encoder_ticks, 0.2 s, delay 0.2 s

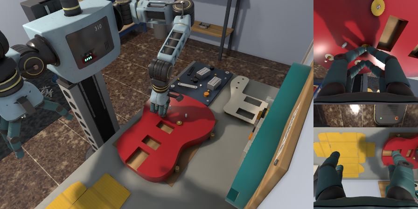R joints 0 107 28 114 -62 106 123, 353 -361 321, 0 0 -100, 0 100 0, 112, tips 19 -66 131, 19 66 131, -19 66 131, -19 -66 131. L joints 93 22 -104 101 -85 77 1, 404 27 65, -8 -1 -100, 23 -97 -1, 3, tips 19 10 131, 19 -10 132, -19 -6 130, -19 4 130. Torso joints 684. Base. Camera 777 -415 684, -47 53 -71, 80 60 -7
2043,3267,2366,3346,1342,3258,3443,112,19,-66,131,19,66,131,-19,66,131,-19,-66,131,3104,2303,860,3200,1076,2919,2059,3,19,10,131,19,-10,132,-19,-6,130,-19,4,130,684,0,0,2048

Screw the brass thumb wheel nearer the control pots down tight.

2040,3269,2366,3344,1343,3257,3441,112,19,-66,131,19,66,131,-19,66,131,-19,-66,131,3104,2301,852,3193,1061,2957,1431,0,19,-7,123,19,16,117,-19,15,118,-19,-17,117,684,0,0,2048
